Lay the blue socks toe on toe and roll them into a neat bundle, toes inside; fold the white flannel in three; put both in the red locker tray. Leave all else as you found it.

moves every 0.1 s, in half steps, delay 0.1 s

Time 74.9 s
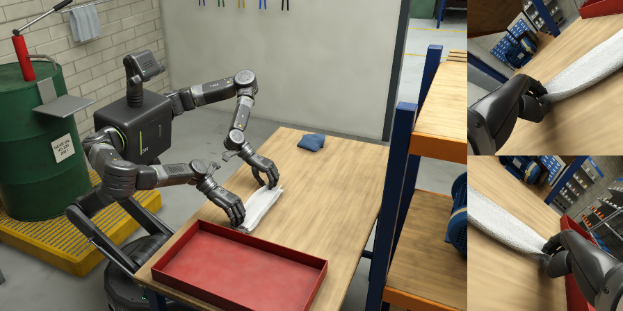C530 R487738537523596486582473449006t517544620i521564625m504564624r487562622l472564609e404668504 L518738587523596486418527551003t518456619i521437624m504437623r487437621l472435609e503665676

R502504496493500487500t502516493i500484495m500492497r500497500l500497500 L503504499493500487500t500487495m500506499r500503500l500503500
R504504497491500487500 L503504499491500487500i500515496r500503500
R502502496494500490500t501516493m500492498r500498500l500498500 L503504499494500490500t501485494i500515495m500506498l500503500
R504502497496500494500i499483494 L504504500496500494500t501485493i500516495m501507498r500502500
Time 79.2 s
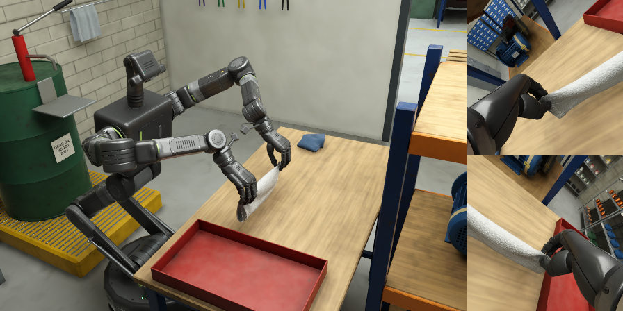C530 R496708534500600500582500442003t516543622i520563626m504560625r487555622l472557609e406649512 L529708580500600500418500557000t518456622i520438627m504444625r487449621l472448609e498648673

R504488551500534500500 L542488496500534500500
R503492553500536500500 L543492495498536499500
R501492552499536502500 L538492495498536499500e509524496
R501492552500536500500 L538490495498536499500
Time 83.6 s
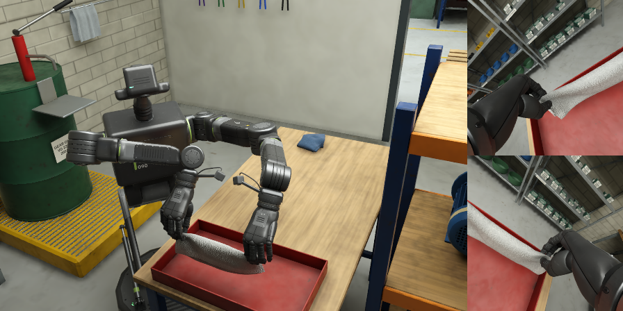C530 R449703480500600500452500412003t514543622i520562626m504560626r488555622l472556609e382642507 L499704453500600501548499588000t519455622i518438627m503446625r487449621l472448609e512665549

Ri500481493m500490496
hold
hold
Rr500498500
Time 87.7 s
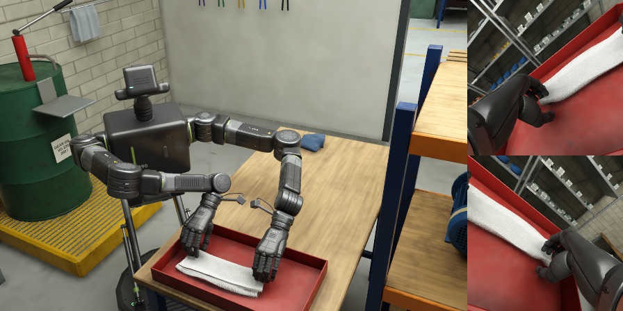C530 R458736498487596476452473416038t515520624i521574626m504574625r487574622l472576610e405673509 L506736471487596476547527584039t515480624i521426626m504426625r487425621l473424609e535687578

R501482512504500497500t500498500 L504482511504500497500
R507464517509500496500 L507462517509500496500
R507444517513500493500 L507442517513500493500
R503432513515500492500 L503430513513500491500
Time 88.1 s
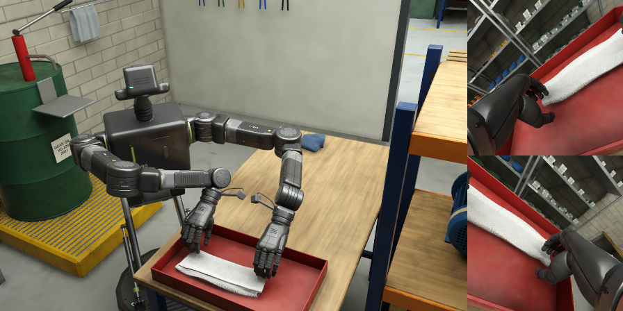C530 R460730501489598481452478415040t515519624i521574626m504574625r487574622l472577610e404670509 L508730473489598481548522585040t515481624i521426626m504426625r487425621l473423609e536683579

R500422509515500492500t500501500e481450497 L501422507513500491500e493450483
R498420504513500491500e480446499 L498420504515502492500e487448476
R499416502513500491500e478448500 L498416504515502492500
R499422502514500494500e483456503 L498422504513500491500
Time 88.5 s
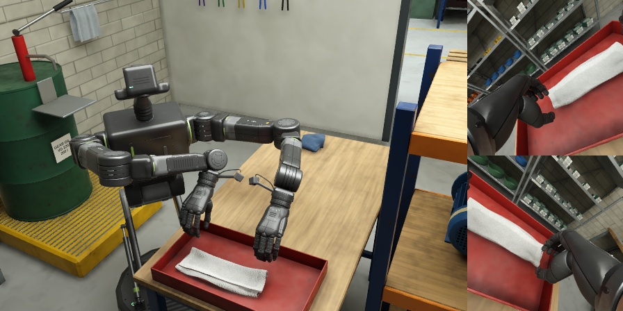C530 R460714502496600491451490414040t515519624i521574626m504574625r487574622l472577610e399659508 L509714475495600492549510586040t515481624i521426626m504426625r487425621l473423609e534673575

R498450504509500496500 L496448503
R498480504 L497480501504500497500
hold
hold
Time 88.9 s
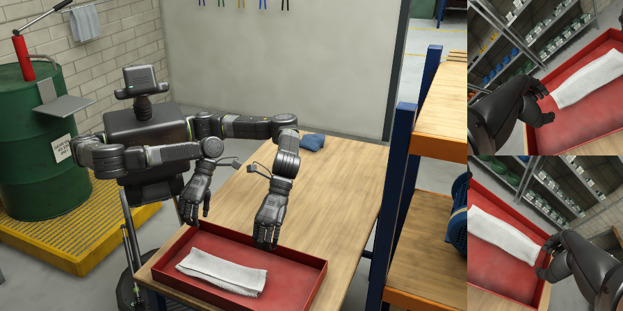C530 R461707503497600495451495413040t515520624i521574626m504574625r487574622l472577610e398656509 L509708475498600495549505587040t515481624i521426626m504426625r487425621l473423609e533669573

L496496503
B500500502
B500500509
B500500519
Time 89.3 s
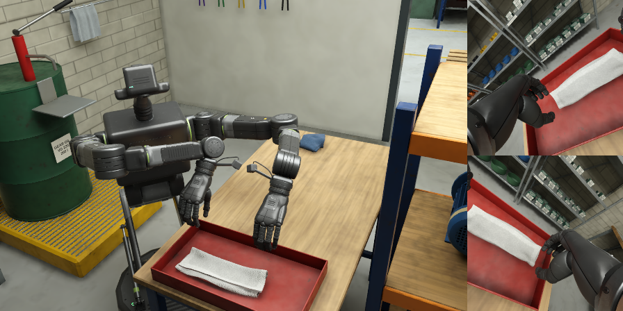C530 R461707503498600495451495413040t515520624i521574626m504574625r487574622l472577610e399656509 L510707476498600495549505587040t515481624i521426626m504426625r487425621l473423609e533669575

B500500530
B500500540
B500500549
B499500557
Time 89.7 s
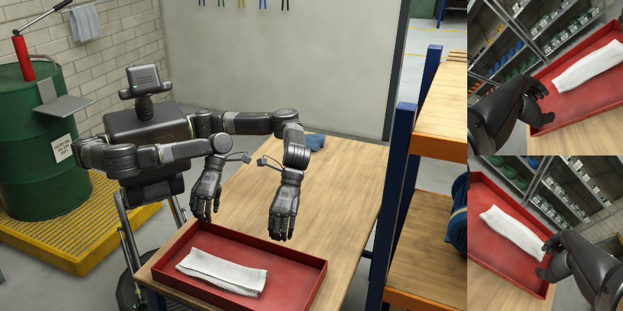C530 R473707510498600495461495408040t515520624i521574626m504574625r487574622l472577610e410656509 L524707489498600495539505592040t515481624i521426626m504426625r487425621l473423609e536669589

B499500564
B499500570
L497496501 B500500575
B500500579
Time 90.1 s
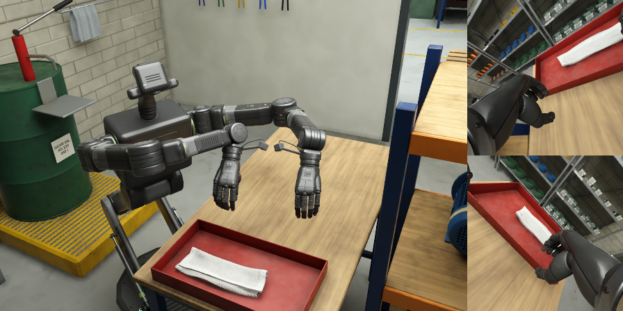C530 R491707527499600495481495402040t515520624i521574626m504574625r487574622l472577610e429656513 L545707516499600495519505598040t515481624i521426626m504426625r487425621l473423609e536669617

B500500582
B499500582
B499500582
B500501579
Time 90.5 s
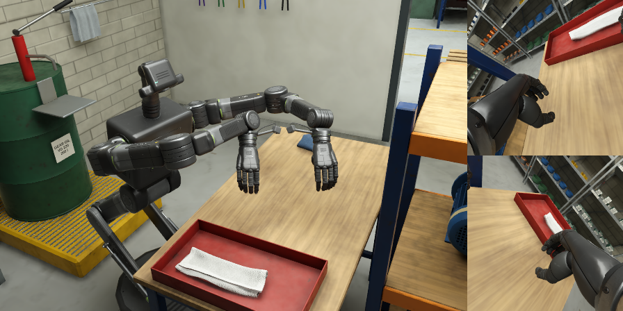C530 R507707550500600495505495400040t515520624i521574626m504574625r487574622l472577610e451656522 L563707553500600495495505600040t515481624i521426626m504426625r487425621l473423609e530669649

B500501576
B500500572
B499500566
B499500560
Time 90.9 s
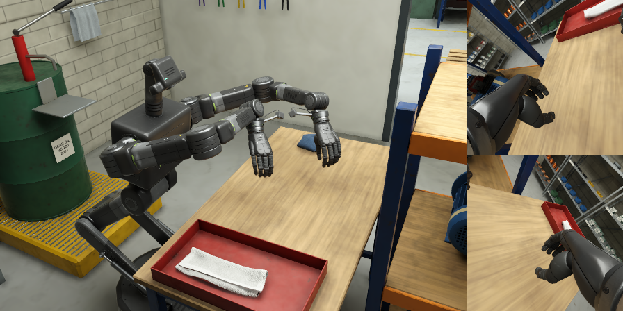C530 R517707574501600495526495404040t515520624i521574626m504574625r487574622l472577610e469656534 L571708589502600495474505596040t515481624i521426626m504426625r487425621l473423609e518669675

B500500552
B500500544
B500500534
B500500524
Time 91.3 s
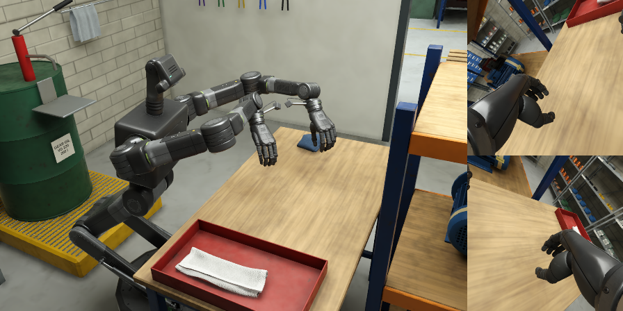C530 R521707591502600495540495408040t515520624i521574626m504574625r487574622l472577610e478656544 L572707613502600495460505592040t515481624i521426626m504426625r487425621l473423609e508669690

B500500514
hold
hold
hold
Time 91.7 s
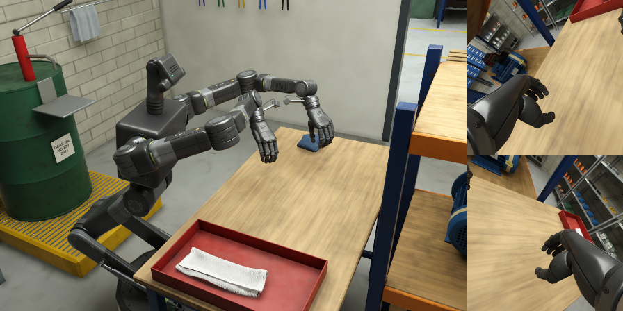C530 R521707593502600495541495409040t515520624i521574626m504574625r487574622l472577610e479656546 L571707616502600495459505591040t515481624i521426626m504426625r487425621l473423609e506669693

hold
hold
L501500516502478501500t500504500i500497500m500496500r500497500l500496500
L504504533501456503500t500509500i500491500m500491500r500491500l500492500
L504504542501446503500t500514500i500486500m500486500r500486500l500489500
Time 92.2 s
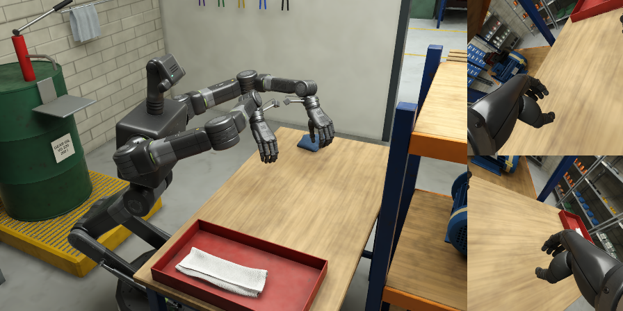C530 R521707593502600495541495409040t515520624i521574626m504574625r487574622l472577610e479656546 L572708618502600496450504586044t515483625i521424626m504424625r487423621l473421609e504668696

R496498496 L505504540503446504500t500516500i500484500m500484500r500484500l500488498
R493498487500498500500e497492492 L507504539504446502500t500517500i500484500m500483500r500483500l500488496
R487496476500494500500e492480476 L507504539504446502500t501516499i499487500m500483500r500484500l500487494
R478494454500488500500e485468450 L505504540501446503500t500512498i499492499m500488499r500491500l500489495e487480513
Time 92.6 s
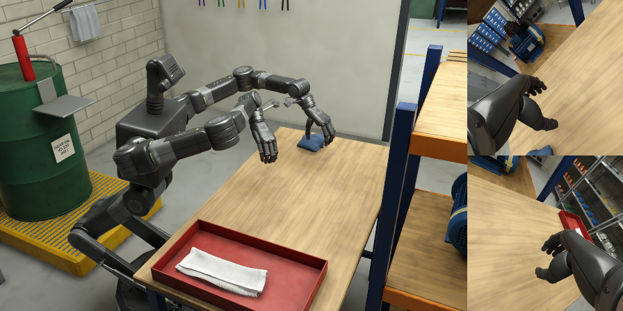C530 R520707592502600495542495409040t515520624i521574626m504574625r487574622l472577610e478654543 L574709627502600498421502561085t515503625i521403626m504403626r487402622l473407608e500665701

R468494430502482501500e472458421 L502506541501446503500i500494498r500494500e492488507
R457490407502476501500e451434402 L502502537502450501500t500503499m500498500l499495497e493490505
R449490392502472501500e436440386 L502504532502456501500e496496500
R446488384501470503500e423448381 L502500528502464501500e499494502
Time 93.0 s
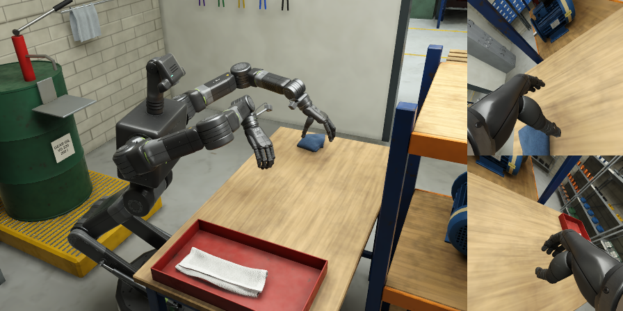C530 R513706576503600496555495416040t515520624i521574626m504574625r487574622l472577610e469642524 L575711635500600500404500529096t515512623i521395624m504394625r487393622l473398603e499662702

R446492384501470503500e414466377 L501502525502468501500e500496500
R448490385501470503500e406488375 L500500522500472500500
R445492386501470503500e397512370 L498502521500472500500
R446490384501470503500 L498502521500474500500
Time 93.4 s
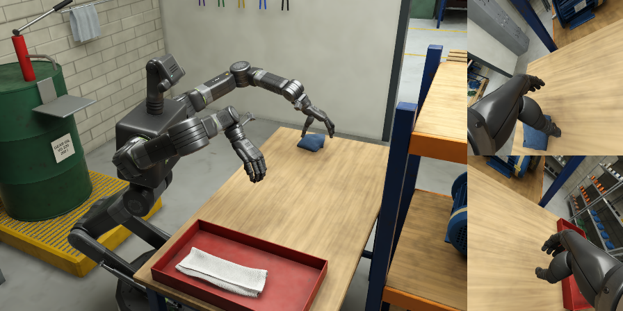C530 R501705550502600498574497432040t515520624i521574626m504574625r487574622l472577610e449640497 L575712641500600500400500504096t515512623i521395624m504394625r487393622l473398604e498662702

R446490384502470501500e371554378 L501500521500474500500
R446492384501470503500 L500502522500472500500
R447490382499470502500 L499502524502470501500
R447490382499470502500 L498502526500466500500
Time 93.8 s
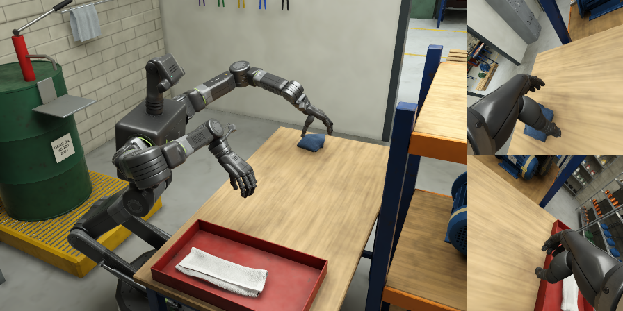C530 R492703529501600499585499448040t515520624i521574626m504574625r487574622l472577610e420653475 L576713645500600500401500486096t515512623i521395624m504394625r487393622l473398604e499662702

R449492387502470501500 L500504531500462500500
R453492401502474501500 L499506538500456500500
R461492416500478500500 L499506542502450501500e509494487
R472494444499484502500 L499506547502446501500e510492485
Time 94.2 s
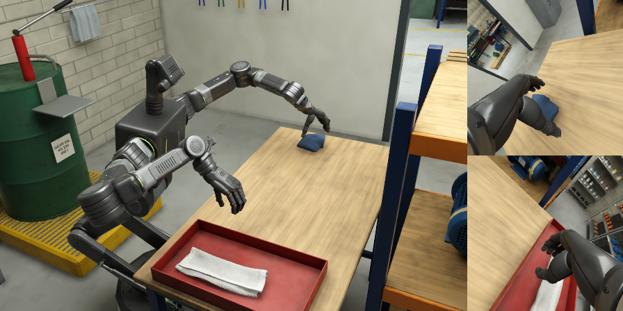C530 R482702507501600501594500465040t515520624i521574626m504574625r487574622l472577610e393670469 L576714652500600499409500458096t515512623i521395624m504394625r487393622l472398603e500661701

R483496467499490502500 L500504549500446500500e510496485
R494498486 L498506548500446500500e510498485
R497498496 L497506546500446500500
R497498501 L496506547501446498500
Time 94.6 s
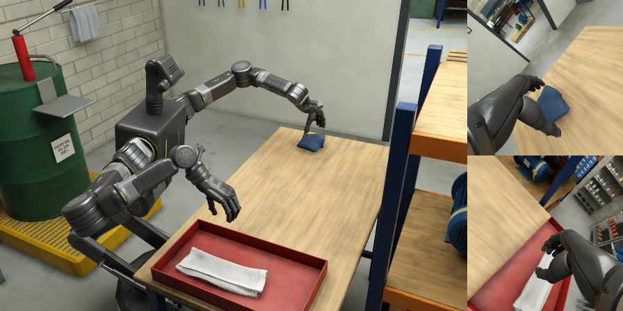C530 R479702501500600501596500471040t515520624i521574626m504574625r487574622l472577610e389673469 L576715662500600500432500427096t515512623i521395624m504394625r487393622l472398603e501661698

L496506543500450500500
L497502528502468501500
hold
hold
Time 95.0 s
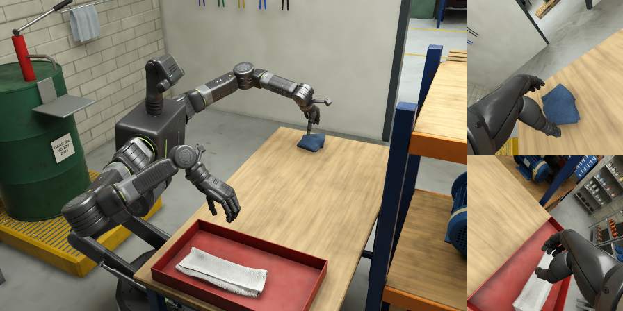C530 R479702501500600500596500471040t515520624i521574626m504574625r487574622l472577610e389673469 L576717669500600500456500410096t515512623i521395624m504394625r487393622l472398603e503662696

hold
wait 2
R498498504
hold
hold
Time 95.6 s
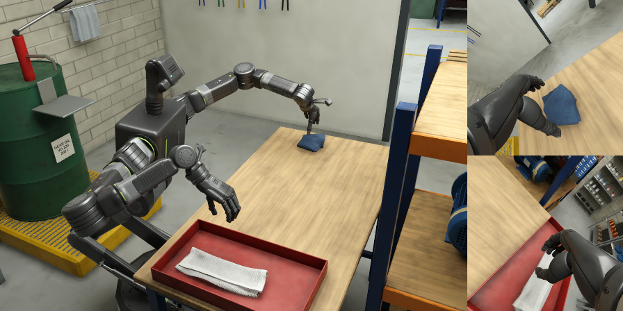C530 R479702501500600500596500471040t515520624i521574626m504574625r487574622l472577610e389673469 L576717669500600500456500410096t515512623i521395624m504394625r487393622l472397603e503662696

hold
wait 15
L499528502
L498558504
L496570504e503524504
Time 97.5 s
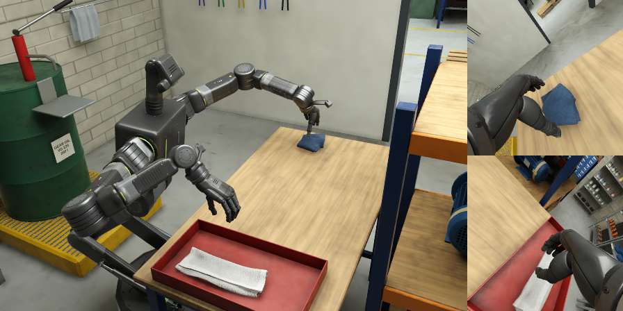C530 R479702501500600500596500471040t515520624i521574626m504574625r487574622l472577610e389673469 L576722669500600501456500410096t515512623i521395624m504394625r487393622l472397603e503664696

L496560503e505518498
L497548501
L497540501
L497534501
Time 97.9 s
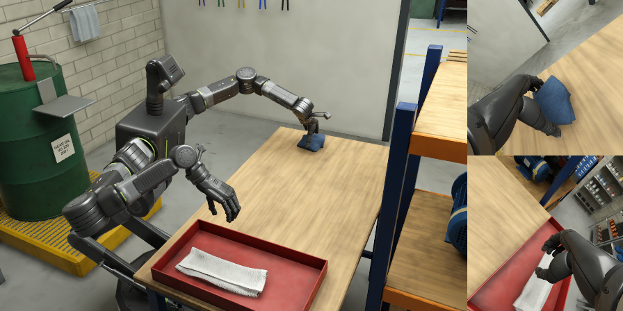C530 R479702501500600500596500471040t515520624i521574626m504574625r487574622l472577610e389673469 L575734669500600501456500410096t515512623i521395624m504394625r487393622l472397603e504668696

L497532501
L499522502
hold
hold
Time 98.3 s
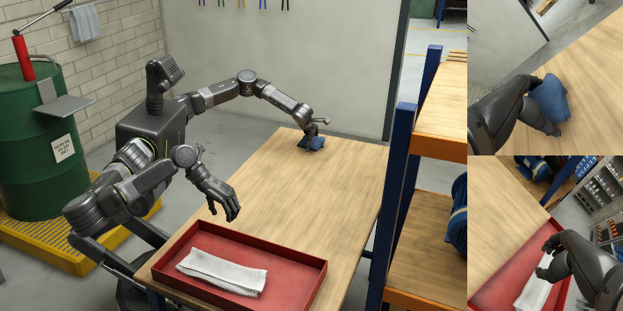C530 R479702501500600500596500471040t515520624i521574626m504574625r487574622l472577610e389673469 L575738669500600501456501410096t515512623i521394624m504394625r487393622l472397603e505670695

Lt500498501i500503502m500503500r500503500l500501500
hold
Lt500495501i500506502l500502501
L498500499497500501500t500499500i500504501m500501500r500504500l499500500
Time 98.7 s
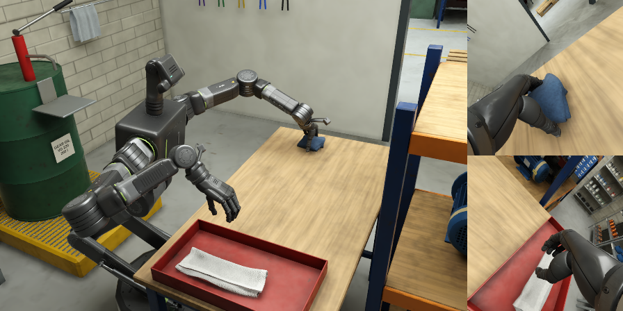C530 R479702501500600500596500471040t515520624i521574626m504574625r487574622l472577610e389673469 L576738670500600501456501410096t515510624i521396625m504395625r487396622l473401605e505670695

Lt500494502i500507502m500503501r500508500l499502501
Lt500498501i500503501m500502500r500501500l499498499
Lt500497501i500504501m500501500r500503500l499500500
Lt500494501i500506501m500501500l500499500
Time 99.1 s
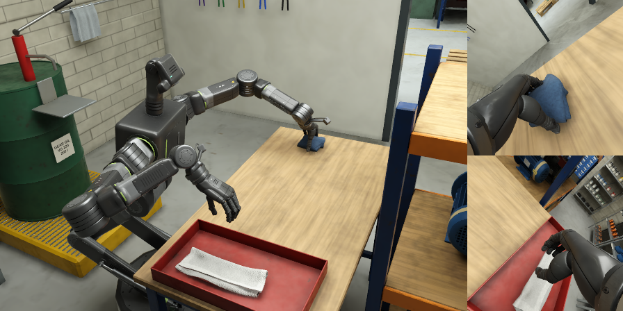C530 R479702501500600500596500471040t515520624i521574626m504574625r487574622l472577610e389673469 L576738669500600501456501410093t515505625i521398625m504397625r487401622l472403606e505670695

Lt500488502i500509502m500503500
Lt500479502i500514502m500507500
Lt501474500i500517502m500509500r500502500l500501500
Lt501476498i500517501m500508500r500502500
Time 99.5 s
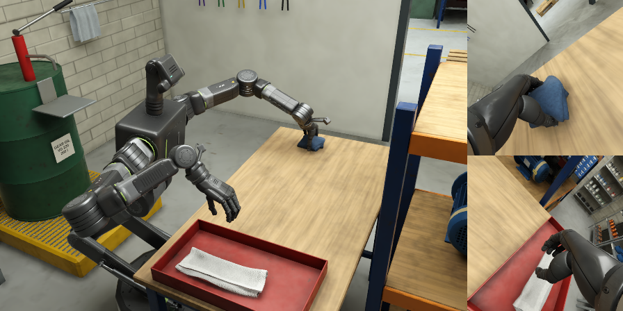C530 R479702501500600500596500471040t515520624i521574626m504574625r487574622l472577610e389673469 L576738669500600501456501410065t515485627i521407627m504403625r487403622l472403606e505670695

Lt501483497i500514500m500506500r500504500l500503501
Lt501481493i500525496m500520499r500507500l500505502
Lt501489495i500519498m500517499r500509500l500507503
Lt500501498i500508498m500508499r500505500l500505502
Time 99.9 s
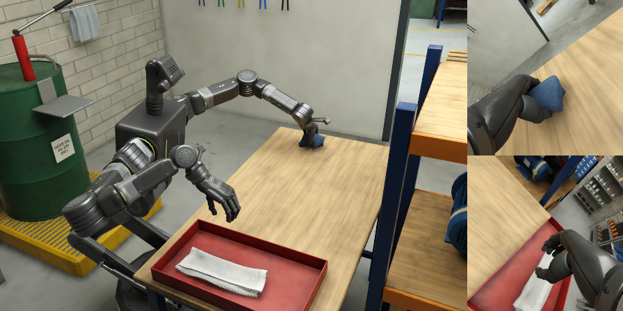C530 R479702501500600500596500471040t515520624i521574626m504574625r487574622l472577610e389673469 L576738669500600501456501410025t516465622i521427625m504421625r488411622l472409608e505670695

Lt499520502i500491500m500494500r500499500l500501500
Lt499528503i500484501m500488501r500497500l500498499
Lt500526502i500484501m500489501r500497500l500497499
Lt500515500i500487499m500491500
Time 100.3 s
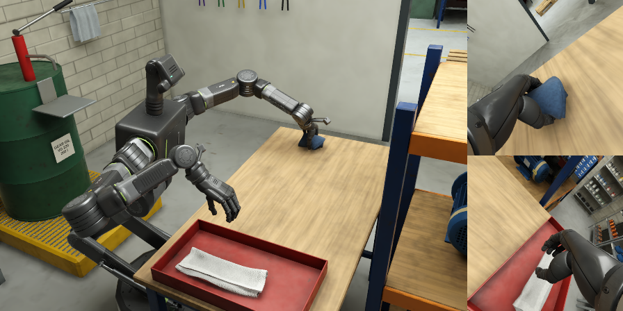C530 R479702501500600500596500471040t515520624i521574626m504574625r487574622l472577610e389673469 L576738669500600500456500410063t515492625i521414626m504412625r488410622l472409608e505670695

Lt500505500i500491499
hold
Lt500497500i500502500m500502501r500503500l500502501
Lt500495500i500504500m500502500r500504500l500504501
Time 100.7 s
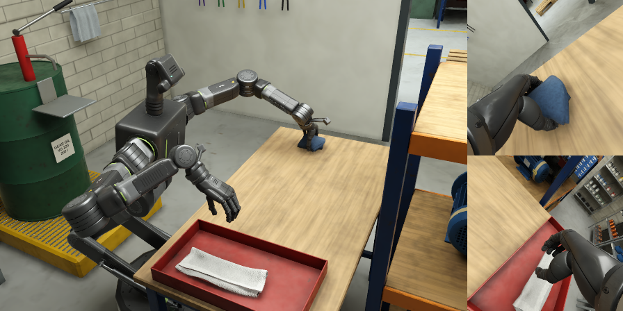C530 R479702501500600500596500471040t515520624i521574626m504574625r487574622l472577610e389673469 L575738669500600500456500410074t515496625i521407625m504408625r488410622l472408608e505670695

Lt501483500i500511501m500505500
Lt501472497i500517500m500509499r500503500l500503500
L497500501t502471495i500518499m500510499r500504500l500503500
Lt501481495i500516498m500512499r500509500l500508500
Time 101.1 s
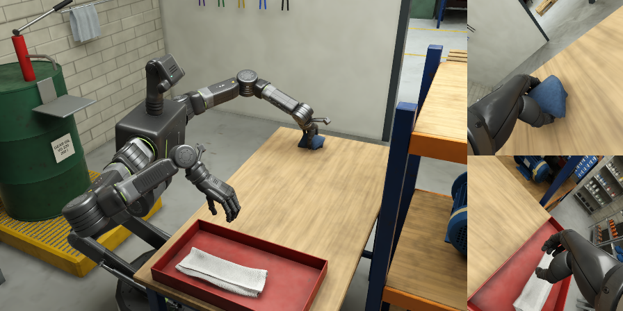C530 R479702501500600500596500471040t515520624i521574626m504574625r487574622l472577610e389673469 L575738669500600500456500410036t516470623i521422625m504417624r488415622l472414609e505670695

Lt500493498m500510500r500510500
Lt500504501i500504500m500504501r500506500l500505500
Lt499515503i500496501m500497501r500499500l500499500
Lt499521503i500491501m500493501r500495500l500496500
